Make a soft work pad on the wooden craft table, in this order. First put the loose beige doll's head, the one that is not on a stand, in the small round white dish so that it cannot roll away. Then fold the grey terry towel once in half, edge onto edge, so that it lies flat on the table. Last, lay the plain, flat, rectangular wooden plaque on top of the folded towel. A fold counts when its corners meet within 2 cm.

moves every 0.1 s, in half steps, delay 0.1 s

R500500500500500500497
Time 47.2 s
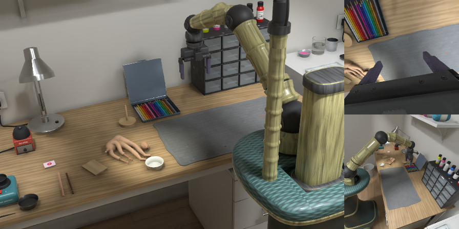C530 R517712694500600500594500535110e553629628

R493502492500504500500
R484508481500512500496
R471516466500520500500
R458524453500526500495
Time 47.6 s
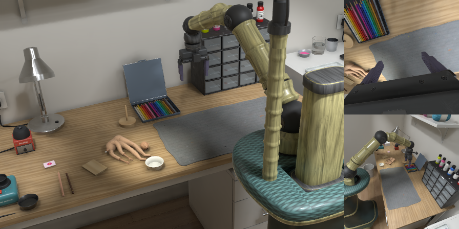C530 R514714691500600500596500529103e552629628

R451528445500532500500
R446528441500536500495
R446530441500536500500
R446530441500534500495
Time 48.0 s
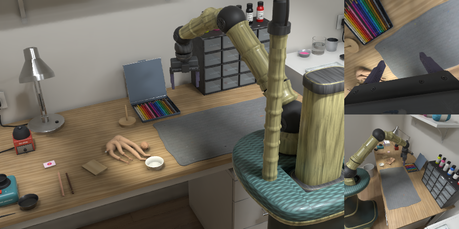C530 R503720679500600500600500505093e545628622

R446530441500534500500
R445530439500536500495
R445530439500536500500
R448530440500536500495
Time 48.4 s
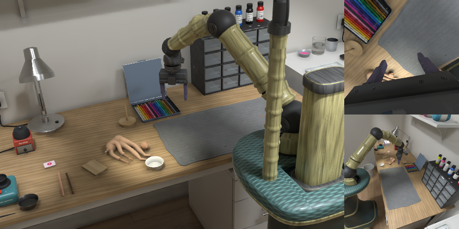C530 R492727666500600500598500478083e536628615

R446530441500536500500
R446530441500534500495
R446530441500534500500
R449530442500536500495
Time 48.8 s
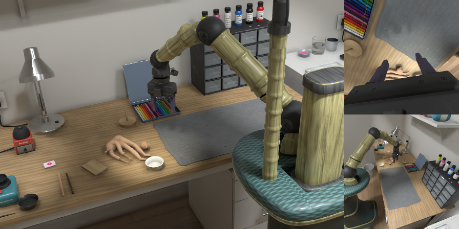C530 R480733654500600500588500453073e527631608

R448530440500536500500
R446530441500536500496
R447528443501534502500
R449528446501532502500
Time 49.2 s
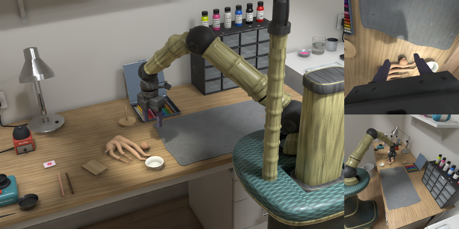C530 R468740641501600500572499431064e518636599

R459522455498526501500
R471516466498520501500
R484508481500512500500
R493502492500504500497
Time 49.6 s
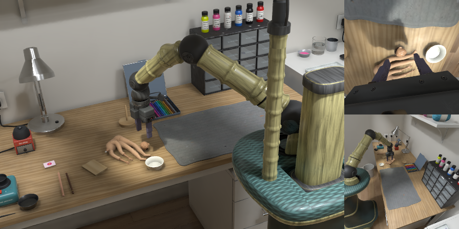C530 R460744632500600500559500419064e511641593

R500500500500500500497
hold
hold
hold
R501514502500504500500
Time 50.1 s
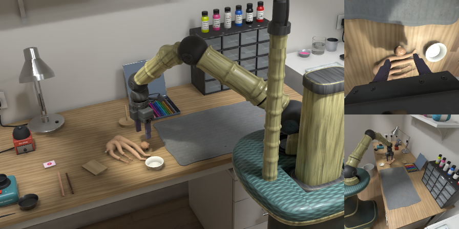C530 R460745632500600500558500419061e511641592

R500530504500508500500
R501542506500512500500
R500546507500512500500
R500542504500508500500
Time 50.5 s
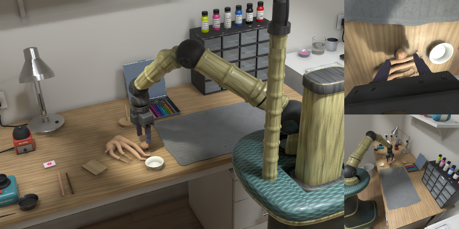C530 R460752633500600500552500415061e509645593

R501536502
R500530500
R500524500
R500514500
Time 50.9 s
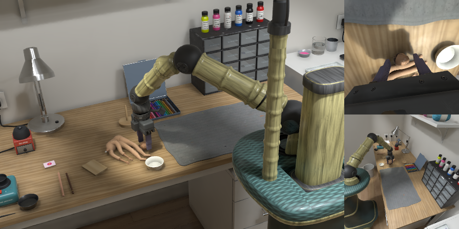C530 R460759633500600500551500414061e506650595

hold
hold
R500498500500500500497
hold
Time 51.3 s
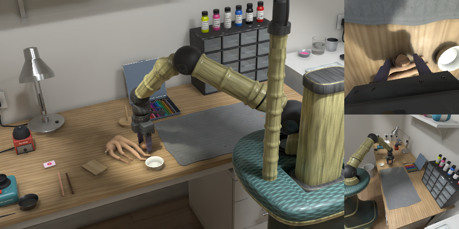C530 R460760633500600500551500414061e506651595

R500500500500500500497
hold
R499500498500500500497
hold
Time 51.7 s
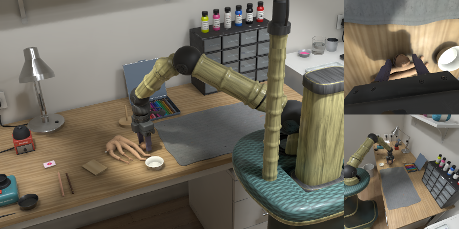C530 R460761633500600500551500414052e506651595

R500498500500500500497
hold
R500498500501500502497
R502500499
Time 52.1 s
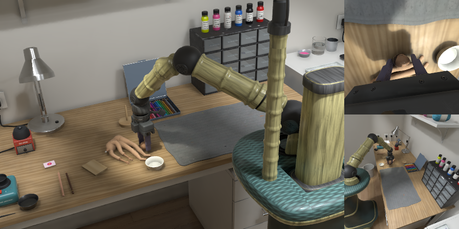C530 R460760633500600500551500414046e506651595

R502500499500500500497
hold
R500500500500500500497
hold
